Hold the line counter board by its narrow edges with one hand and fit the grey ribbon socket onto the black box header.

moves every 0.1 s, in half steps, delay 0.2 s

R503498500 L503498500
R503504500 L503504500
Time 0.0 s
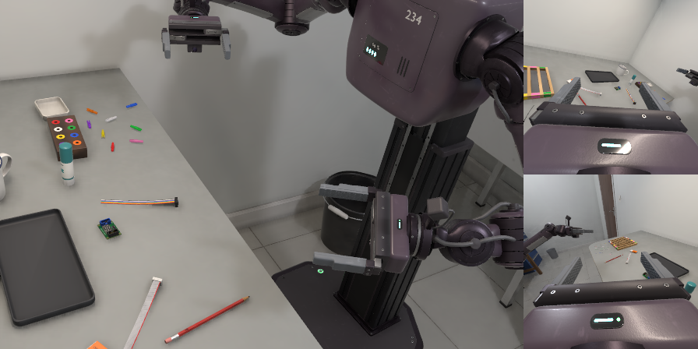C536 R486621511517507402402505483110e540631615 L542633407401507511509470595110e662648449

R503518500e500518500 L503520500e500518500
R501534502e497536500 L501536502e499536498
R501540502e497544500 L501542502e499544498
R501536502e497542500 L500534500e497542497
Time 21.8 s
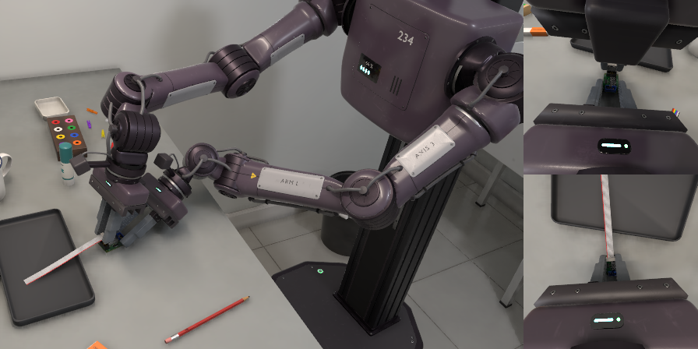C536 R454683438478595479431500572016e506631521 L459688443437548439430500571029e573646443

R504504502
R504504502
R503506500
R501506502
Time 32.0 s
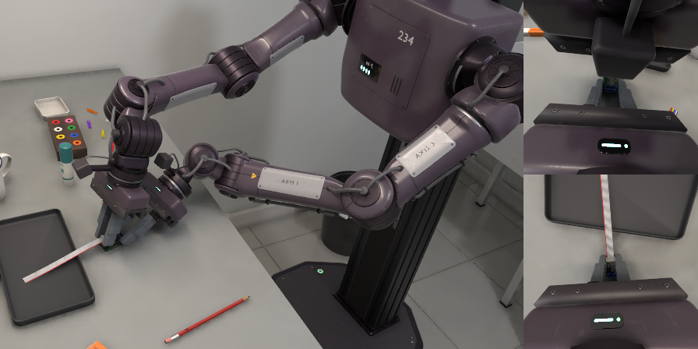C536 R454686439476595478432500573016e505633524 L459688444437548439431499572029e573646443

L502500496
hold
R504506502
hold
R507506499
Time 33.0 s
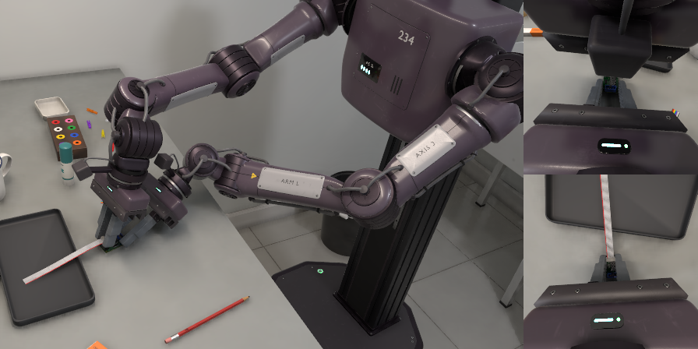C536 R454686438476595479432499573016e505632522 L459688443437548439430500571029e573646443

R508506493
R505506493
hold
R503506495
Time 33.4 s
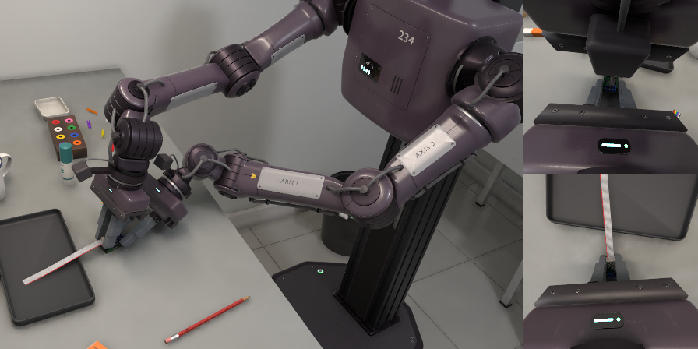C536 R454686438477595479432499573016e505631521 L459688442438548438430500571029e573646443

R502506496
R499506496
R499506498
R497504500 L502498506
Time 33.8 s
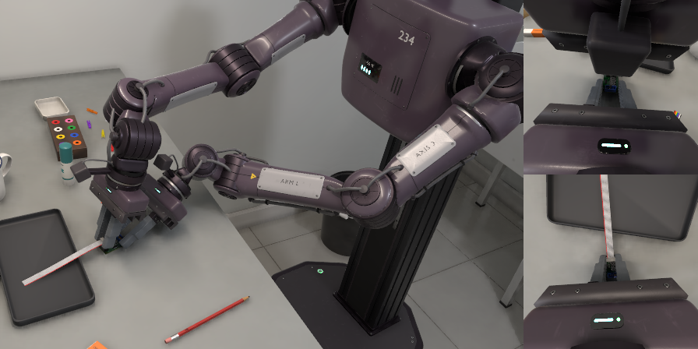C536 R454686437477595479431499573016e505631521 L459688442437548438430500571029e573646443

R497504503
R497504505
R497504508
R497504508
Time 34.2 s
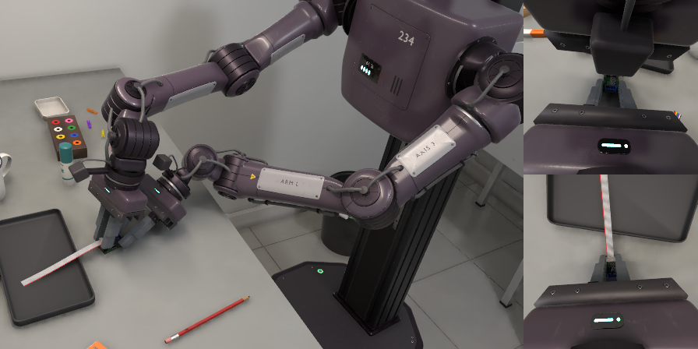C536 R454686437478595479431500573016e505631521 L459688442437548439430500571029e573646443

R499504508
R501504510
R501506510
R504506507
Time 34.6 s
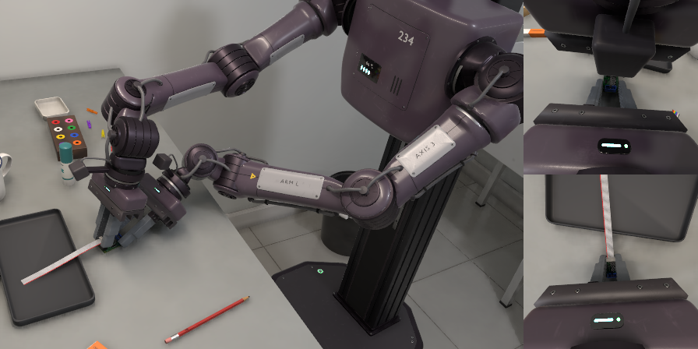C536 R454686438477595478431500573016e505631522 L459688443437548439430500572029e573646443

R505506503
hold
hold
R506508500
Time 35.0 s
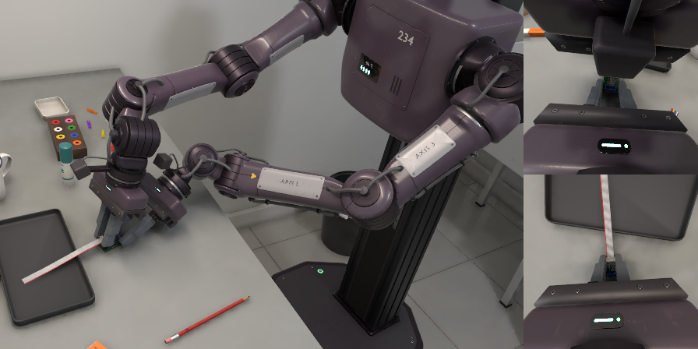C536 R454686439477595478431500573016e505632523 L459688443437548439431499572029e573646443

R504508499502502499500
R506508500502504499500
R506506500500500500500 L503500500
R504506499500494500500
R504508499502494499500
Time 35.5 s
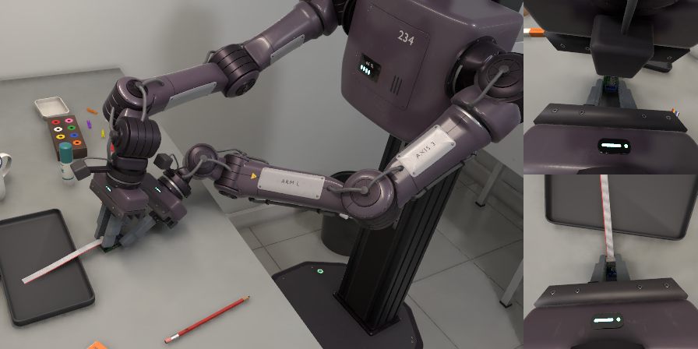C536 R454686438477595479432500574016e505632522 L459688443437548439430499572029e573646443

R503506500502498499500
R504506499500504500500
R503506497500506500500
R503506500
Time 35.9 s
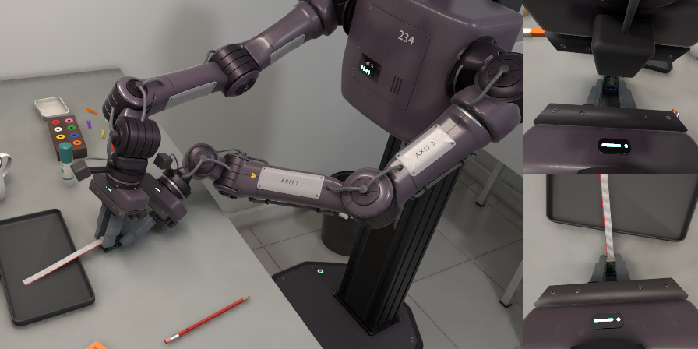C536 R454686438477595479431500572016e505632522 L459688443437548439430500571029e573646443

R503506500499496498500 L503500500
R502506499499492498500
R503506500500498500500
R503506500500504500500
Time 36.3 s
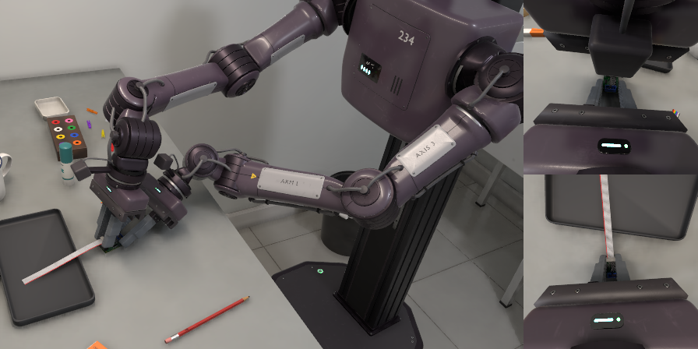C536 R454686438477595478431500572016e505631522 L459688443437548439430500572029e573646443

R504506502500506500500
hold
R503506500502498499500
R506508500502494499500
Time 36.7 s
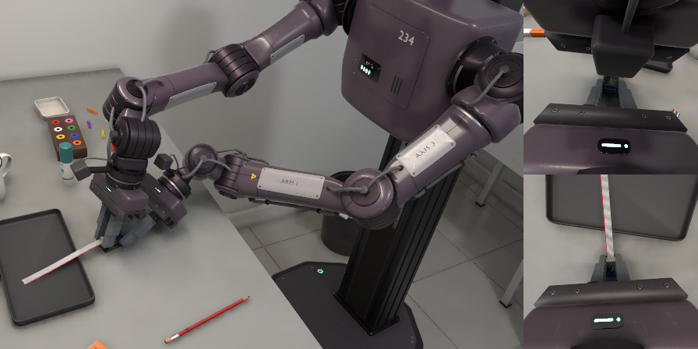C536 R454686438477595478432500573016e505632522 L459688443437548439430500572029e573646443

hold
R506506500500502500500
R504506499500506500500
L503498500
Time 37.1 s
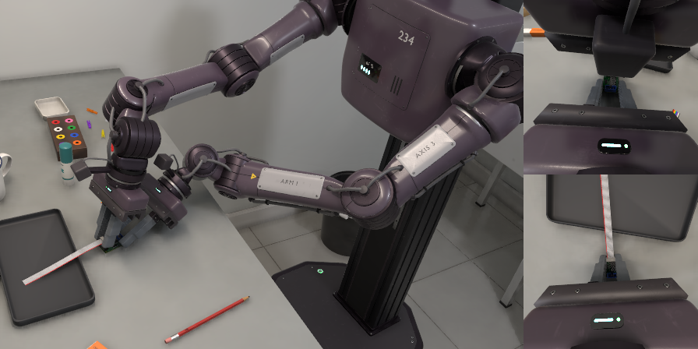C536 R454686438477595478431500572016e505632522 L459688443437548439430500571029e573646443

R504506499502498499500
R504506499502494499500
R503506497
R502506499500500500500
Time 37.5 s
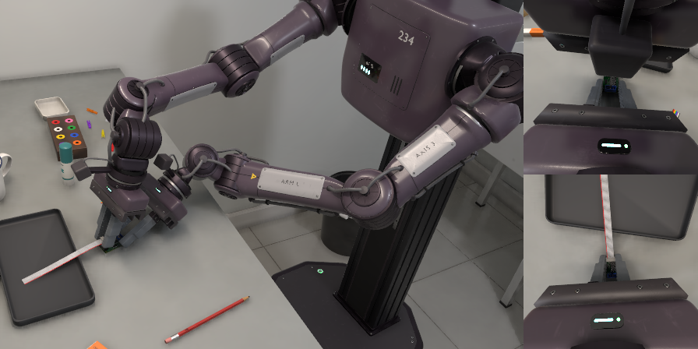C536 R454686438477595479432500573016e505631522 L459688443437548439430500572029e573646443

R500506500499506498500
hold
R501506502500500500500
R501506502498496501500
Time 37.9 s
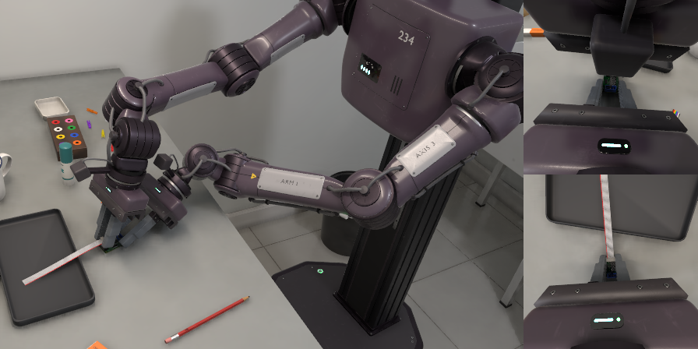C536 R454686438478595479432500573016e505631522 L459688443437548439430500572029e573646443

R500506503500494500500
R501506504500498500500
R502506506501506502500
R504506505501508502500
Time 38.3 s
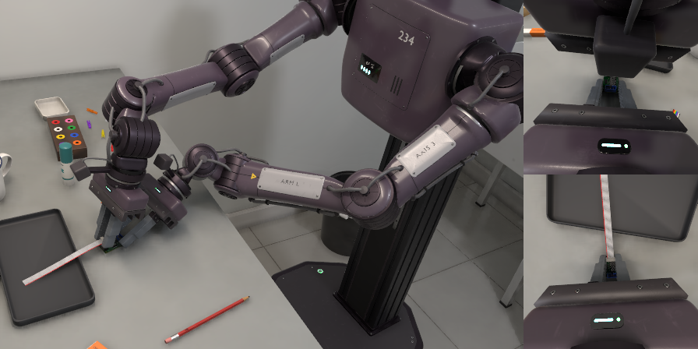C536 R454686438478595478430501572016e505631522 L459688443437548439430500572029e573646443

R504506505502502499500
R505506503502496499500
R505506503502492499500
R507506502502496499500
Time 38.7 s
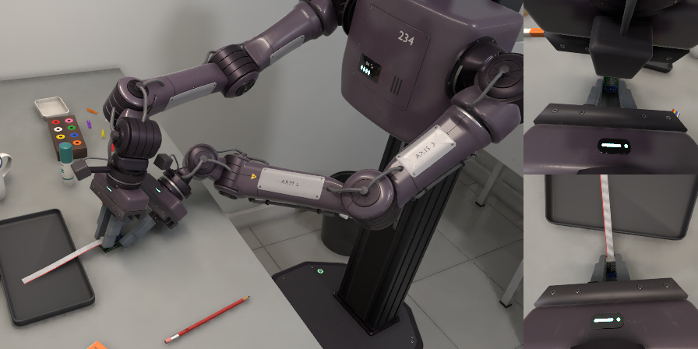C536 R454686438477595478432500574016e505632523 L459688443437548439430500572029e573646443

R507508502503504500500
R506508500501508502500
R506508498502504499500
R506506498500496497500
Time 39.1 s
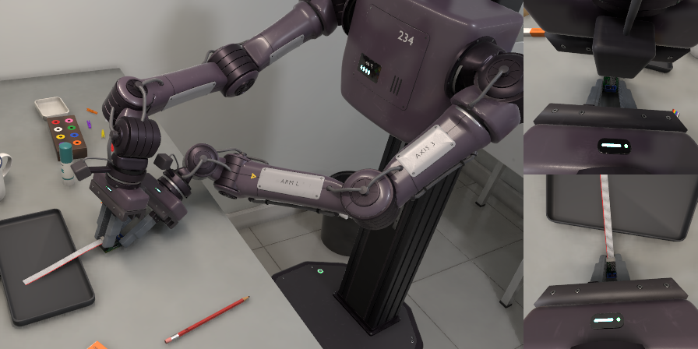C536 R454686438477595478431500573016e505632523 L459688443437548439430500572029e573646443

R503506497499492498500
R503508497
R500506497500502500500
R499506498502506499500
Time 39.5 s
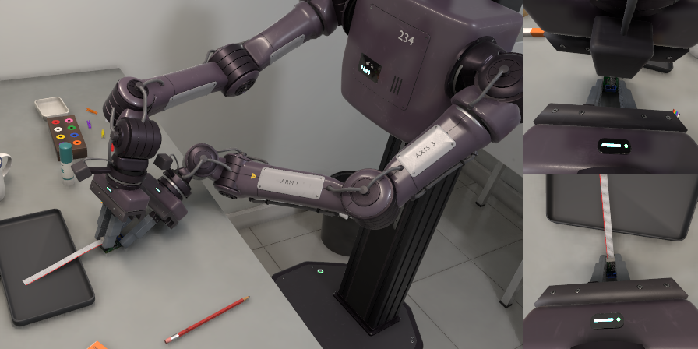C536 R454686438477595478431500572016e505631522 L459688443437548439430500571029e573646443

R499506498500506500500
R498506501500500500500
R500506503500494500500
R498504504
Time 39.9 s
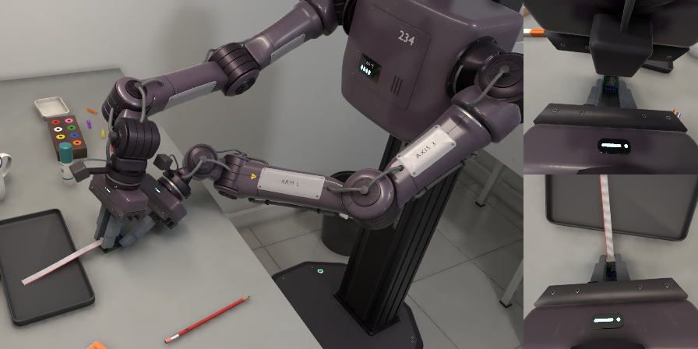C536 R454686438477595479432500573016e505631521 L459688442437548439430500572029e573646443

R498504507498500501500
R498506510500506500500
R501506510501506502500
R501506507501502502500
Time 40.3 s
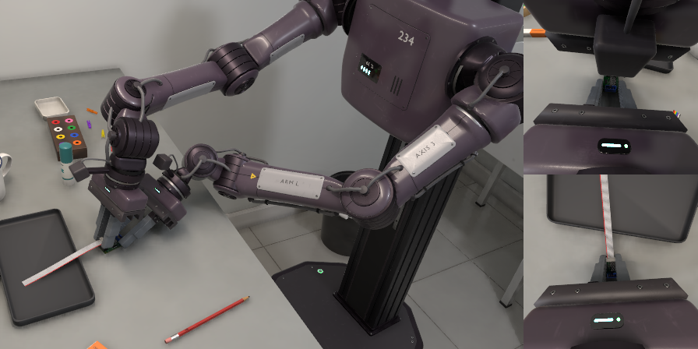C536 R454686438478595478430501572016e505631522 L459688442437548439430500572029e573646443

R504506507501496502500
R505506506503494500500
R505506506503498500500
R505506506502504499500
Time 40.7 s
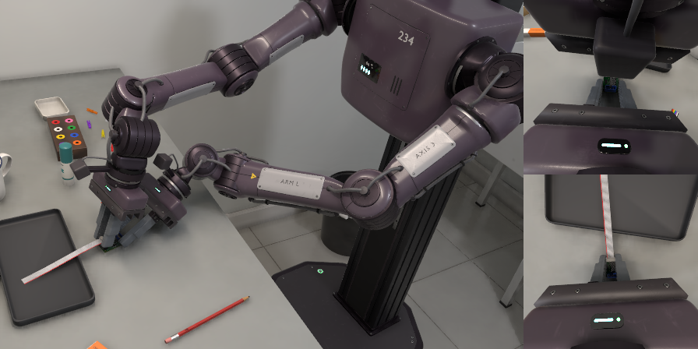C536 R454686438477595477431501572016e505632523 L459688443437548439431499572029e573646443

R505508503502508499500
R508508503503504500500
R508508501503496500500
R508508501502492499500
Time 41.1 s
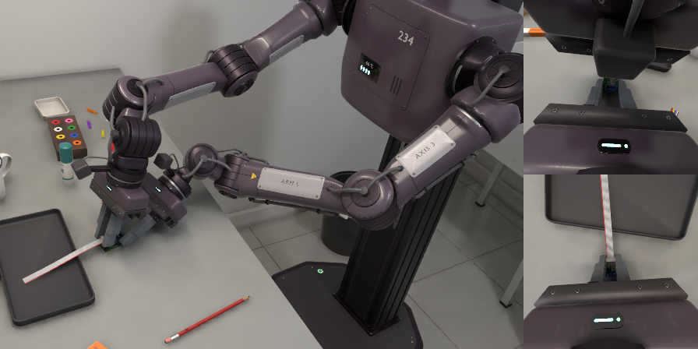C536 R454686439477595478432501574016e505632523 L459688443437548439431500572029e573646443

R507508499
R509508498503502497500
R507508496502508499500
hold
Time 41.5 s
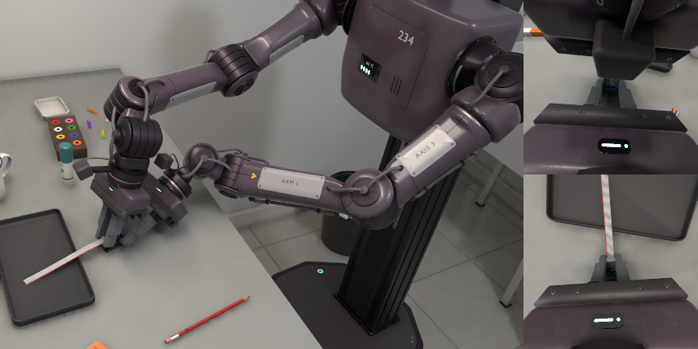C536 R454686438477595477430500572016e505632523 L459688443437548439430500571029e573646443

R506508495500498497500
R506508495500492497500
R505506496
R503506497500500500500
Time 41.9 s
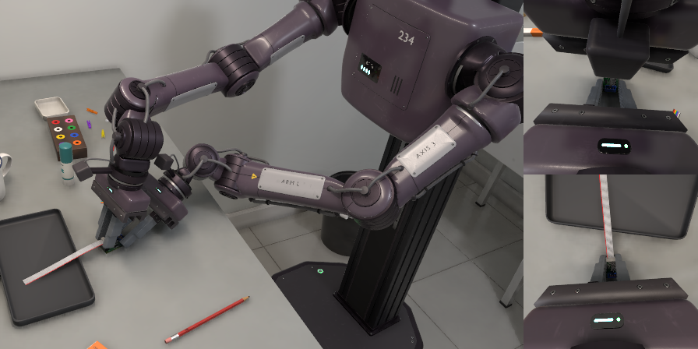C536 R455686438477595479432500573016e505631522 L459688442438548438430500571029e573646443

R502506499500506500500
R500506497
R500506497499500498500
R500506500499494498500
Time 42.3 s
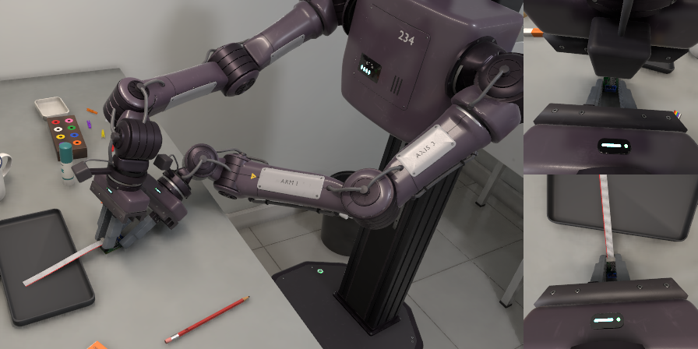C536 R454686438476595479432499573016e505631522 L459688442438548438430500571029e573646443

R498506501
R496504501500500500500
R495504504500506500500
R497506505
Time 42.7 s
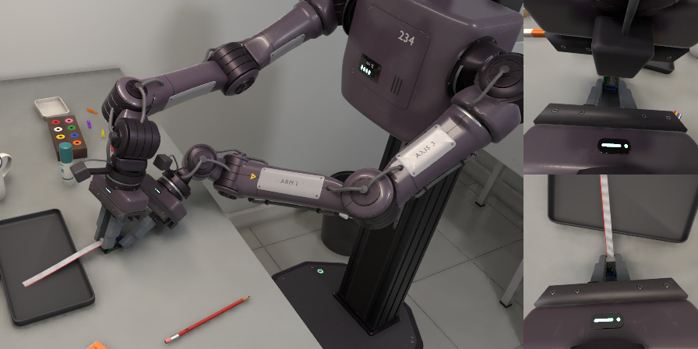C536 R454686437478595478430500572016e505630522 L459688442438548438430500571029e573646443

R498506507
R497504508501498502500
R497506508501494502500
R497506508
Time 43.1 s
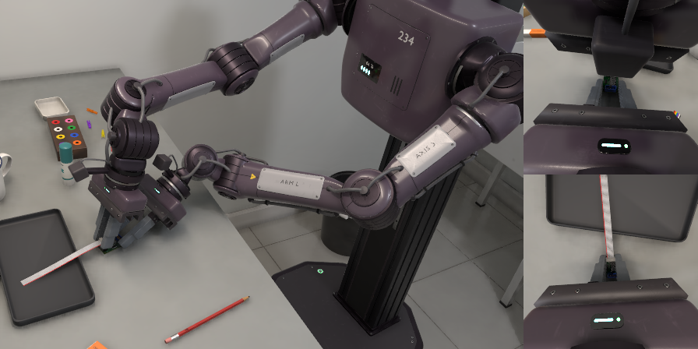C536 R454686438478595478432501573016e504630522 L459688442437548439430500572029e573646443

hold
hold
hold
R502506506501502502500
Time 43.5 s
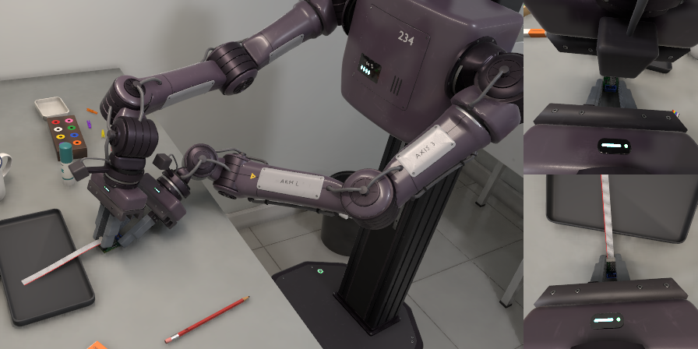C536 R454686438478595478430501571016e504630522 L459688443437548439431500572029e573646443

R504508505501504502500
R504512505
R504514505
R504516505
R502520506
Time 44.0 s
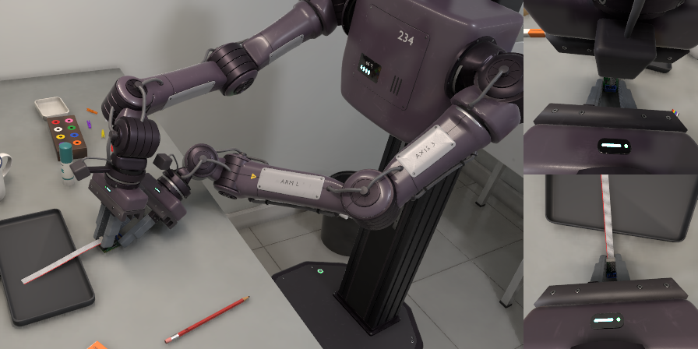C536 R454686438477595478431500572016e504631523 L459688443436548439431499572029e573646443

R502522506
R502522506
R502524506
R502526506
